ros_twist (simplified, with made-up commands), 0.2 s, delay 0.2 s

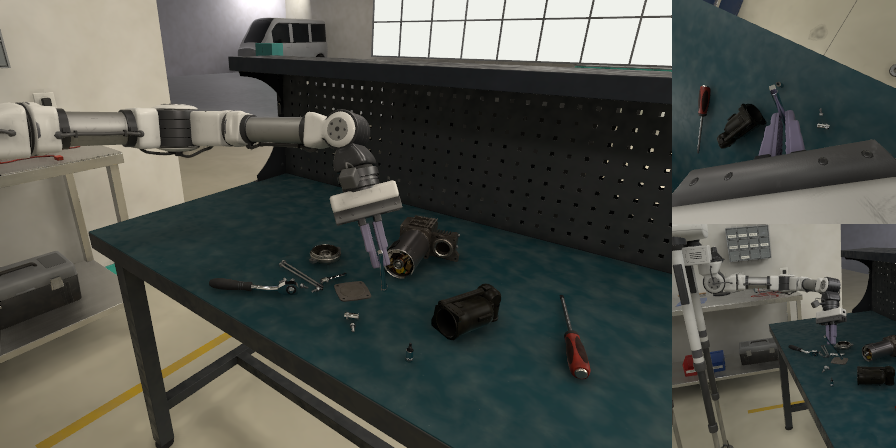R 665 -486 141, -18 -47 -86, -68 70 -24, 7. Camera 124 -827 478, 72 58 -40, 63 -78 1

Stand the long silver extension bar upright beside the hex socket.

twist: {linear: {x: 0.046, y: 0.028, z: -0.007}, angular: {x: -0.54, y: 0.78, z: 0.52}}
gripper: {position: 0.000}
